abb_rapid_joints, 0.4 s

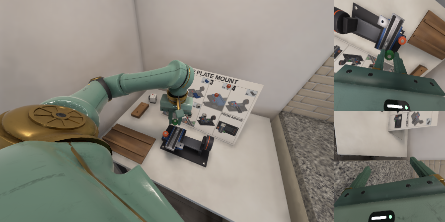R joints 49 71 -38 122 -106 65 -111, 470 -230 228, 42 61 -67, 53 43 73, 110. L joints 56 60 -46 128 130 -137 145, 376 280 154, 1 1 -100, -57 82 0, 24. Torso joints 352. Base. Head 46 44. Camera 118 59 542, 50 52 -70, 72 -69 0
T_ROB_R: MoveAbsJ [49.0,70.9,-38.2,122.0,-105.7,64.9,-110.7], vmax, fine, tool0;
T_ROB_R: g_MoveTo 110.0;
T_ROB_L: MoveAbsJ [55.9,59.6,-46.4,127.7,129.8,-137.2,145.5], vmax, fine, tool0;
T_ROB_L: g_MoveTo 24.4;
Set_torso [351.6];
Set_base [0.0,0.0,0.0];
Set_head [46.3,44.1];

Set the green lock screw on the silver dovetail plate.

T_ROB_R: MoveAbsJ [49.1,70.9,-38.1,122.1,-105.8,65.0,-110.6], vmax, fine, tool0;
T_ROB_L: MoveAbsJ [63.5,52.5,-59.9,134.2,127.3,-133.8,146.7], vmax, fine, tool0;
T_ROB_L: g_MoveTo 12.0;
Set_base [0.2,0.1,0.0];
